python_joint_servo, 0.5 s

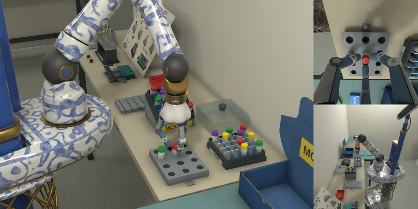R joints 5 39 -59 125 50 45 -51, 276 -295 71, 0 0 -100, 69 -72 0, 28, tips 0 -22 147, 20 11 146, -19 11 147. Torso joints 525. Base. Camera -450 -1193 818, 52 71 -47, 80 -60 -2
arm.servo_j([0.087, 0.675, -1.029, 2.187, 0.869, 0.777, -0.894])
arm.gripper.move(0.028)
arm.move_thumb(0.000, -0.022, 0.147)
arm.move_index(0.020, 0.011, 0.146)
arm.move_middle(-0.019, 0.011, 0.147)
torso.move(0.525)
base.move(0.000, 0.000, 0.000)

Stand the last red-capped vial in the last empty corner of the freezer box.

arm.servo_j([0.103, 0.687, -1.011, 2.184, 0.882, 0.768, -0.903])
arm.gripper.move(0.022)
arm.move_thumb(0.000, -0.018, 0.147)
arm.move_index(0.017, 0.009, 0.146)
arm.move_middle(-0.016, 0.009, 0.147)
